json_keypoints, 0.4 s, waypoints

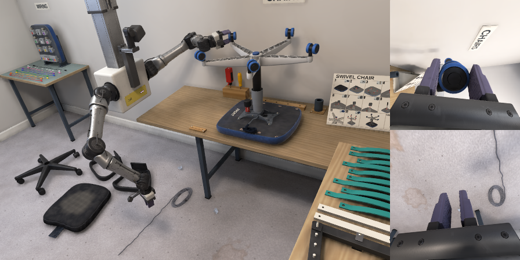R 436 -434 395, -1 0 -100, -94 33 1, 18. L 594 431 1138, 66 74 14, 6 -24 97, 49. Base. Camera 1485 -1271 1640, -51 68 -52, 84 53 -14
{"right": {"points": [437.1, -433.8, 514.5, 453.9, -440.0, 394.4, 418.3, -427.5, 394.7]}, "left": {"points": [514.8, 342.4, 1121.5, 596.5, 422.7, 1171.2, 592.1, 439.0, 1104.6]}, "base": [0.0, 0.0, 0.000]}

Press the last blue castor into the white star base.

{"right": {"points": [436.8, -434.9, 514.9, 453.7, -441.1, 394.8, 418.1, -428.7, 395.1]}, "left": {"points": [516.0, 341.7, 1123.5, 598.9, 419.5, 1181.9, 592.2, 440.8, 1097.1]}}
